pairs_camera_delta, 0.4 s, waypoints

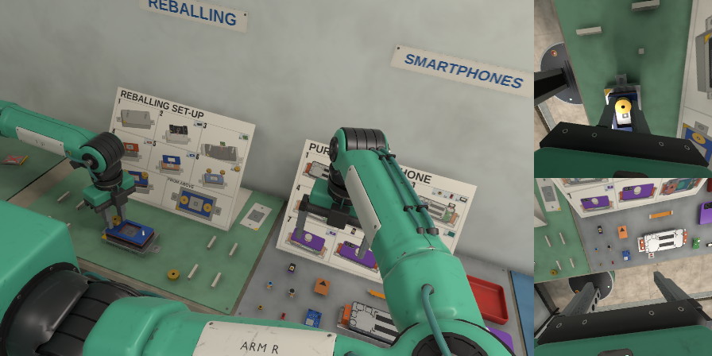R 120 120 743, -11 78 61, 94 28 -19, 110. L -384 105 990, -11 78 62, 59 -45 67, 27. Base. Camera 793, 11 -78 -61

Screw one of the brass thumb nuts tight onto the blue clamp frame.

R: position x=+0 y=+0 z=+0 rotation rx=+0.0 ry=+0.1 rz=-0.1 | L: position x=-1 y=+0 z=+5 rotation rx=+0.0 ry=-0.2 rz=+0.2 grip=-11 | base forward=+0 left=+0 turn_left=+0.0
